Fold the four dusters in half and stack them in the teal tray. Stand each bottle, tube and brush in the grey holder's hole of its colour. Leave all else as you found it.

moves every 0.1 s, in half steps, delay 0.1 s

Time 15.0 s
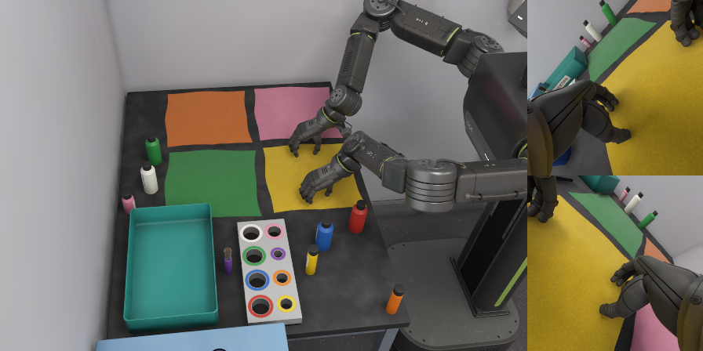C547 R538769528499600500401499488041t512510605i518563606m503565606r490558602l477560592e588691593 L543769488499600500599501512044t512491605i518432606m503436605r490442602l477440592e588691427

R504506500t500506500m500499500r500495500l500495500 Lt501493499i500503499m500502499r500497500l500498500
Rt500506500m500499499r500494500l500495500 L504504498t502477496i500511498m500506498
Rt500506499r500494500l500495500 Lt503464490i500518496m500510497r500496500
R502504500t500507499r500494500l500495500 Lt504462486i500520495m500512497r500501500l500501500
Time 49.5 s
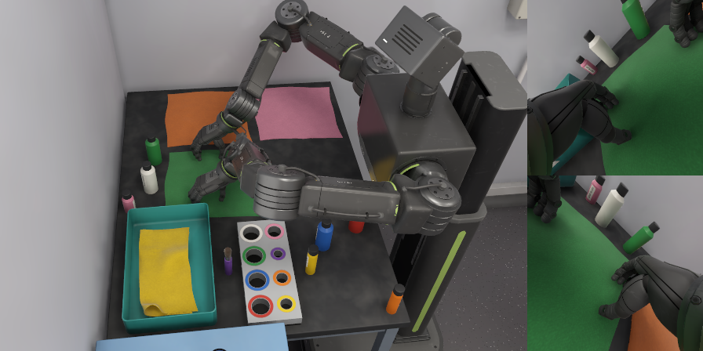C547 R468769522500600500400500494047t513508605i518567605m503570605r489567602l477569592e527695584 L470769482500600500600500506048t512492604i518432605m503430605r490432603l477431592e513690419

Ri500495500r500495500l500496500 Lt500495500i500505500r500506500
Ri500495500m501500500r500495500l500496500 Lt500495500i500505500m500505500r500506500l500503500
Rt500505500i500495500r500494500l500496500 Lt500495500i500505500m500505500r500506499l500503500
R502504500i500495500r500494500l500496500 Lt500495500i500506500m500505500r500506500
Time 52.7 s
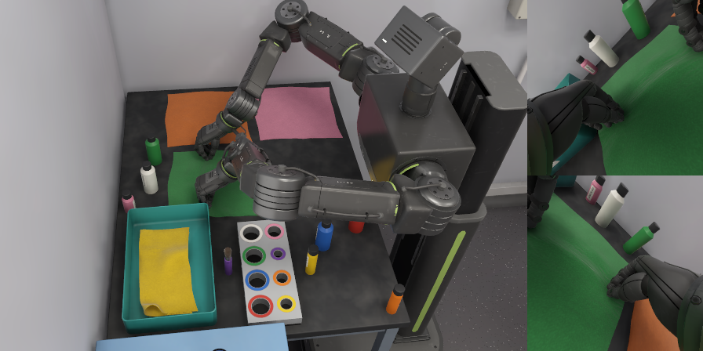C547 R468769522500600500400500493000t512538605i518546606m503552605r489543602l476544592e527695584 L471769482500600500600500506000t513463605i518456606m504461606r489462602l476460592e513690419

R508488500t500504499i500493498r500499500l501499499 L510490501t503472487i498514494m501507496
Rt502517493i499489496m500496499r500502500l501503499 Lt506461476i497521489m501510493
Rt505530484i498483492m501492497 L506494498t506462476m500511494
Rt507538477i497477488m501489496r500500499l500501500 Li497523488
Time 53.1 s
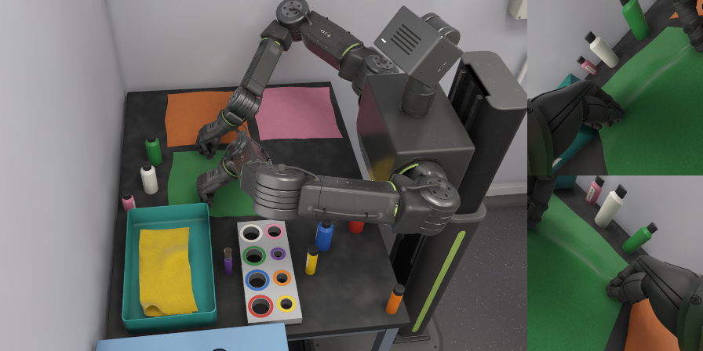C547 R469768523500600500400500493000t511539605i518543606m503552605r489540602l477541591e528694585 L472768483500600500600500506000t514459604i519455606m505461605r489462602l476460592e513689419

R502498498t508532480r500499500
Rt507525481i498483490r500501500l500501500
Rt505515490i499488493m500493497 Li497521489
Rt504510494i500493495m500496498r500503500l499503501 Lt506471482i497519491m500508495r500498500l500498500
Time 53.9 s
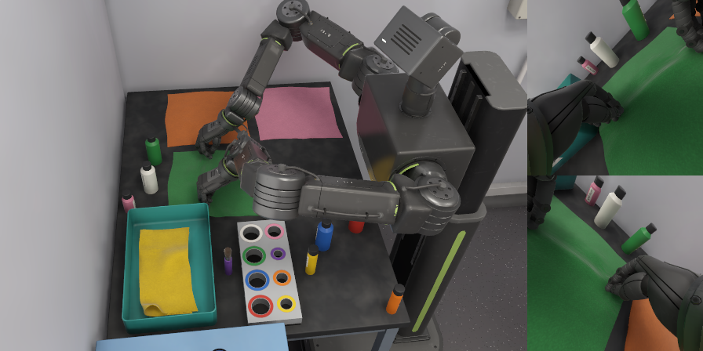C547 R469768522500600500400500494000t511539604i521547604m503558606r489554604l473556595e528694585 L472768483500600500600500506000t513456602i519449607m504453606r488447605l473448595e513689418

Rt501478498i498516498r501510498l501511497 Lt500527499i499484498m500486497r502488498
Ri498505499r500507499l501507498 Lr502495498l501494498
R502498500i498502500r500505499 Lm500499499r501498499l500494498
Rl501502499
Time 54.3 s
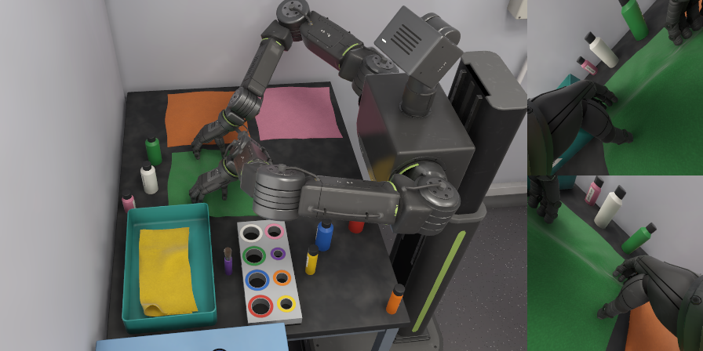C547 R470768522500600500400500494062t512503606i519578604m503578606r489575603l476577591e528695585 L472768483500600500600500506061t513497605i518424606m504422605r489423603l477425592e513689418

Ri499500501
R502498498t501500499m500500499
hold
hold
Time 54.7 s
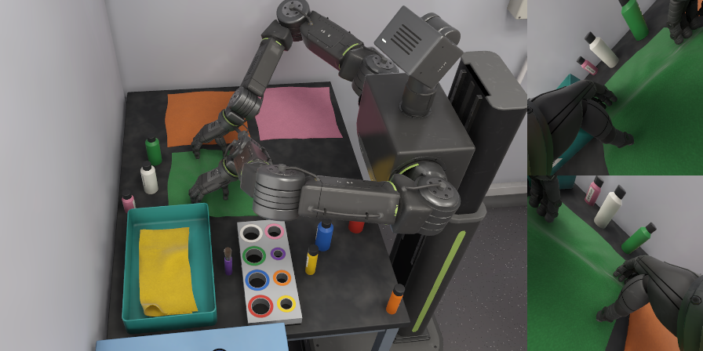C547 R470768523500600500400500494065t512501605i518578605m503578606r489578602l477577591e528695585 L472768483500600500600500506063t513499605i518423605m504422605r490422602l477421590e513689418

hold
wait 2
R502502498 L502502498
R502504498 L502504498
R502508498 L502506498
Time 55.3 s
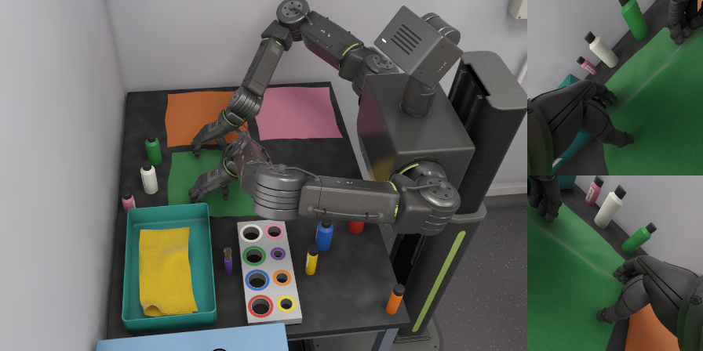C547 R470768522500600500400500494064t513501605i518578605m503578605r489578602l477577591e528695585 L472768483500600500600500506063t513499605i518423605m504422605r490422602l477421590e513689418

R502508500 L502506498
R502508500 L502506498
R502506498 L502504500
R502506498 L502504500
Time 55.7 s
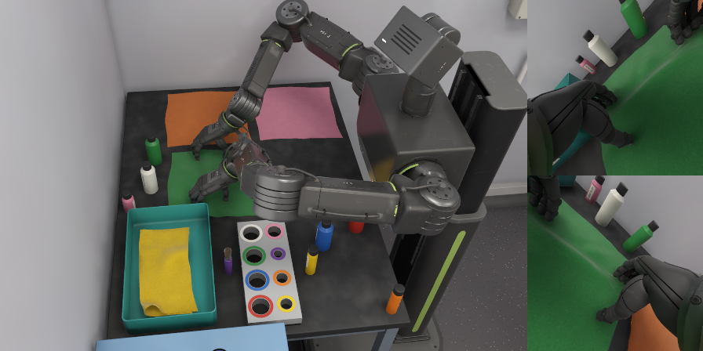C547 R470769523500600500400500494064t513501605i518578605m503578605r489578602l477577591e528695585 L472769482500600500600500506063t513499605i518423605m504422605r490422602l477421590e513690418

R502508498
Rm501500501 L502504498t500501500
R502506498
Lm500500501
L502506498
Rm501500501
Rt501501500 L502504498
R502504498 Lt500502500
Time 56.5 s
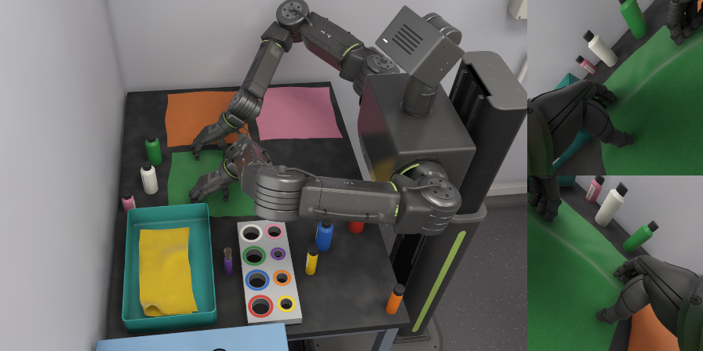C547 R470770523499600500400499495065t513501604i518578605m503578605r489578602l477578591e528696585 L472769483499600500600501506063t513499605i518422605m503422605r490422602l477421590e513690419

hold
Rm501499501
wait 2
Rt500505500i500496500m500496500r500496500l500498501 Lt500497500i500504500m500504500r500504500l500504501
R502506498t501514500i500492500r500493500l500495501 Lt500489500i499507500m500503500r500506500l500506502
Rt501529498i500485500m500492500 Lt501473498i499514500m500508500r500506500l500505501
Rt503537494i499482499m500488499r500495500l500496500 Lt503460492i499520498m500513499r500504500l500504500
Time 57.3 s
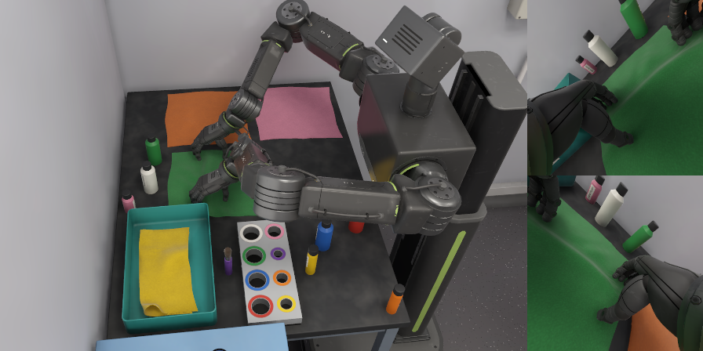C547 R470770522499600500400499494059t512503604i518572605m503577605r489573602l477574592e528696585 L472769482500600500600500506058t512496605i517428605m503422605r490427602l477425592e513690418

Rt502530495i500488499r500495500l500496500 Lt503467493i500516498m500513499r500505500l500505500
Rt502518496i500492499m500490499r500491500l500492500 Lt502483495i500511498m500513499r500510500l500509500
Rt500501500m500492500r500488500l500488500 Lt498523504i501489501m500502501r500503500l500502500
Rt499494502i500498500r500489500l500490500 Lt498532506i501479502m500494502r500494500l500493500
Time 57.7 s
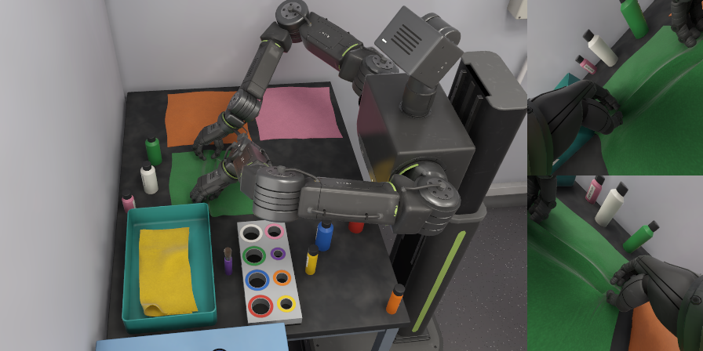C547 R469770522499600500400499494015t514533601i517557604m503565604r489565602l477566592e528696585 L471770482500600500600500506010t515463599i517446604m504434604r490435602l477434592e513690418

R504498498500500500500t499495502i500498500m500494500r500493500l500493500 L504498498500500500500t498528503i501482501m500490501r500490500l500490500
Rt499497501i500498500 Lt499516501i500486500m500490501
Rt500500501i500498500m500495500r500498500 Lt499511500i500492499
Rt500501500i500497500m500496500r500498500l500498500 L500500498t500508500i500499500m500493500
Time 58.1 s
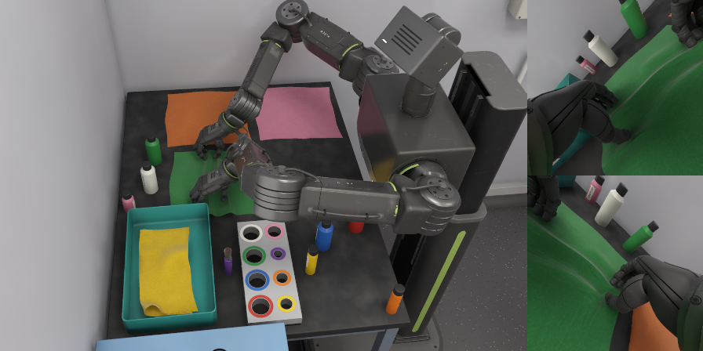C547 R469770522499600500400499494017t514528602i517556604m503560604r489556602l477557592e528696585 L472769482499600500600501506054t513493605i518424605m504427605r490426602l477425592e513690418

Rt500502500r500498500 Li500502500
Rt499500500 Lt500498500i500505500m500502500r500503500l500503500
Rt499494501i500504500m500503500r500504500l500504500 L502502498t500496500i500506500m500504500r500504500l500503500
Rt499485502i500511501m500509501r500510500l500511500 Lt500495500m500505500l500502500
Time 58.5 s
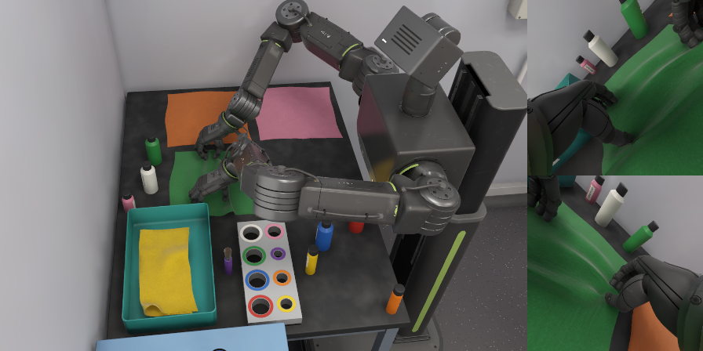C547 R469770522499600500400499494014t513529603i517554604m503557604r489554602l477556592e528696585 L472769482500600500600501506058t513497605i518427605m504425605r490427602l477428593e513690418

Rt499481502i500515501m500512501r500514500l500512500 L502504500t500495500m500505500l500499499
Rt500483501m500510501r500511500l500512500 Lt500484499i500508500r500504500l499501499
Rt500485500i500506500m500507500r500507500 Lt502469495i499516498m500509499r500504500l499501498
Rt500489500m500505500 L502504498t503461490i499520497m500513499r500505500l499501498
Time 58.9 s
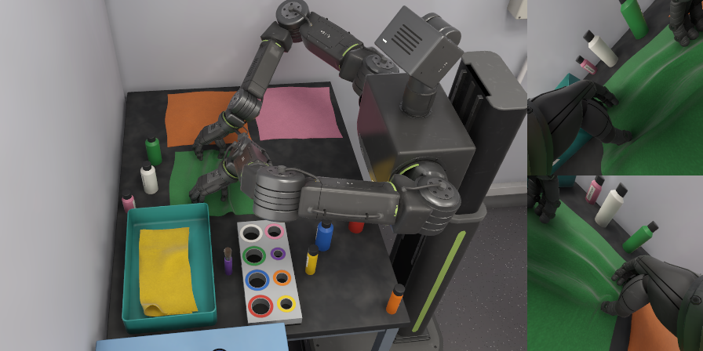C547 R469769522499600500400499494043t513512604i517569605m503568605r489568602l476571592e528695585 L472769482499600500600501506047t512491604i518434605m503427605r490431602l477433594e513690418

Rt500492500 Lt502472492m500513498r500507500l500505498
R502502500 L502504498t499519504i501489502m500503501r500499500l500498499
Lt498534506i501479502m500496501r500494500l500493500
R502498498m501502500 L502498498500500500500i501481502m500494502l500493500
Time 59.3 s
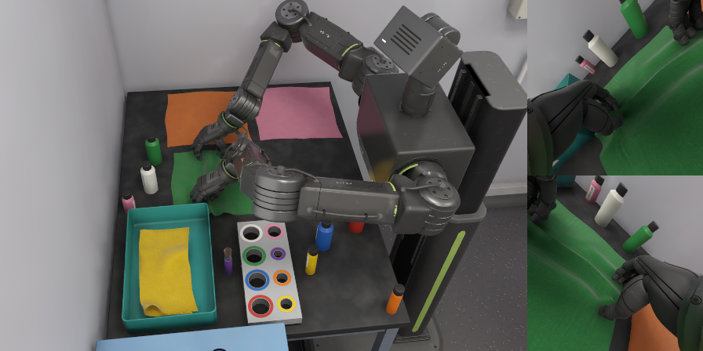C547 R469769522499600500400499494051t513507604i517570605m503571605r489570602l476572592e528695585 L471770482499600500600501506021t514473603i517443604m503435604r490435602l477434592e513690418

Lt499517501i501485500m500494501
R500498498t500498499m501500500 L500500498t499511501i500491500m500495501
Rm500499500 Lt500507500i500497500m500494501
Rt500502500m499498500 Li500504500
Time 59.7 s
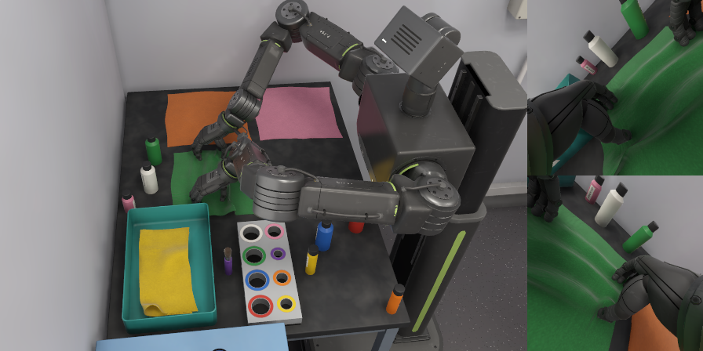C547 R469769522499600500400499494054t513504604i517570605m504572605r489570602l476572592e528695585 L471769482499600500600501506052t513493605i518424605m504431605r490430602l477428592e513690418

Rt500508501i500496500r500497500l500498500 Li500506500
R502500498t501523498i500489499m500495499r500495500l500494500 L502502498t500497500
R500504498t502535492i500481497m500490499r500495500l500494500 L502504498t500495500
Rt500499500i500501500m500499500r500499500l500499500 Lt500495500
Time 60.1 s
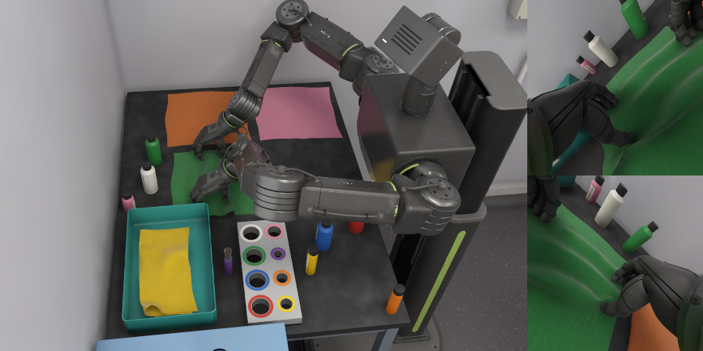C547 R469769522499600500400499494033t513519604i517562605m503568604r489566602l477568592e528695585 L471769482499600500600501506053t513496604i518430605m504430605r490430602l477428592e513690418

R500504498t499496502i500501501m500499501r500498500l500499499 L500504498t500496500m499496500
R502506498t500504500i500495500m500496500r500493500l500493499 L500506498t500496500
Rt501514497i500491499m500495500r500492500l500492500 Lt500496500
R502508500t500508498i500494499m500497500r500494500l500494500 Lt500495500
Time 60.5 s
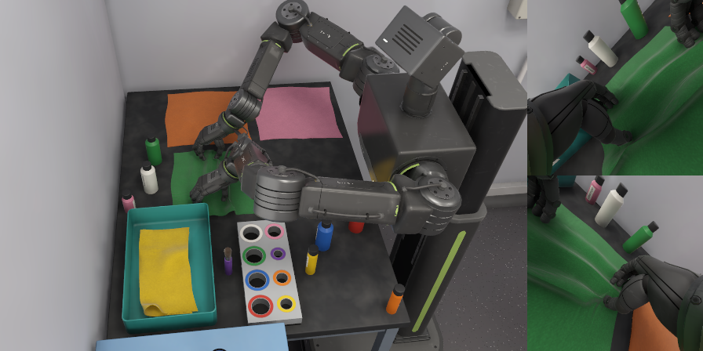C547 R469770522499600500400499494022t513526603i517558605m503564605r489561602l476562591e527696584 L472769482499600500600501505052t513494604i518430605m503429605r490430602l477428592e513690418

Rt500500501m500498500r500495500l501496500
Rt499495502i500496500l501497500 L500504498t500494500
Rt499495502i500497500 Lm500498501
Rt500496501r500498500l500498500 Lt500493500
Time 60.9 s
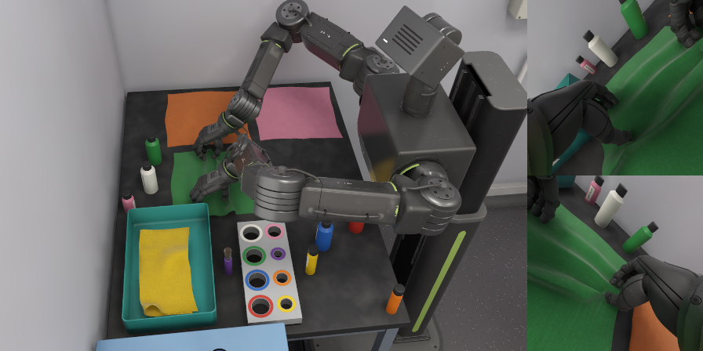C547 R469770522498600499400498494017t513529603i518557605m503562605r489555602l477557592e527696585 L472769482499600500600501506051t513494604i518430605m503429605r490430602l477428592e513690418

Rt500496501l500498500 Li500501500
R504506500 Lt500493500
Rt500496501i500498500
Lt500493500
Rt499496501
R504508498 Lt500493501m500499501
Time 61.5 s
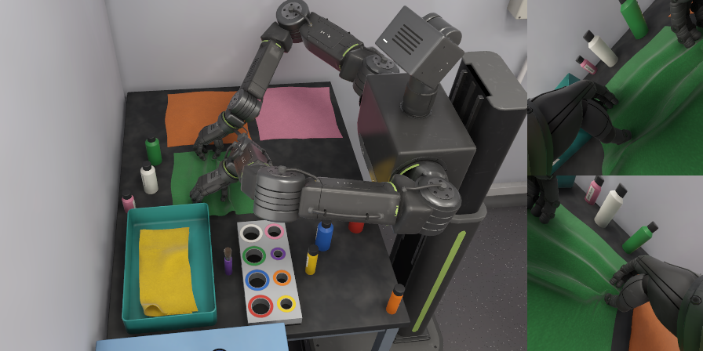C547 R469769522498600499400498494019t513528604i518557605m503561605r489553602l477555592e528696585 L472769482499600500600501506049t512492605i518430605m503429605r490430602l477428592e513690418

Lt500493501
L498506498
R504506500t500496501 Lt500493500
L498506498
L500504498
R502508500r500499500 Lt500492499m500499500
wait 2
R504506498
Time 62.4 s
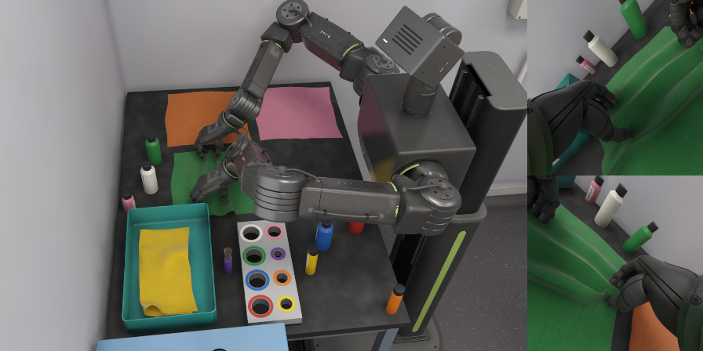C547 R469769522499600499400499494019t513527604i518557605m503561605r489553602l477555592e528696585 L472769482500600500600500506047t512489605i518430605m503429605r490430602l477428592e513690418

Lm500500501
L498506498t501495499
Lt501496499
L500504498
L502504498t501500500
Lm500499500
Lt500502500
